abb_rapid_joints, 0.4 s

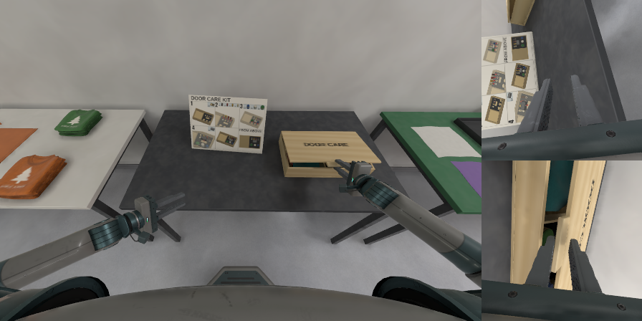R joints -5 59 -20 116 4 -39 148, 596 -446 138, 85 -1 -52, 52 -1 85, 24. L joints -12 66 -36 127 2 -15 150, 435 246 114, 65 -57 -50, -57 7 -82, 31. Torso joints 851. Base. Head 0 52. Camera 128 0 769, 62 0 -79, 0 -100 0
T_ROB_R: MoveAbsJ [-5.0,59.2,-20.4,115.7,4.1,-39.2,148.4], vmax, fine, tool0;
T_ROB_R: g_MoveTo 23.7;
T_ROB_L: MoveAbsJ [-12.3,66.2,-35.9,127.4,2.1,-15.1,150.3], vmax, fine, tool0;
T_ROB_L: g_MoveTo 30.6;
Set_torso [850.9];
Set_base [0.0,0.0,0.0];
Set_head [0.0,51.9];

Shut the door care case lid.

T_ROB_R: MoveAbsJ [-6.8,56.8,-19.4,113.7,1.1,-36.7,148.3], vmax, fine, tool0;
T_ROB_R: g_MoveTo 23.4;
Set_base [-0.1,0.0,0.0];
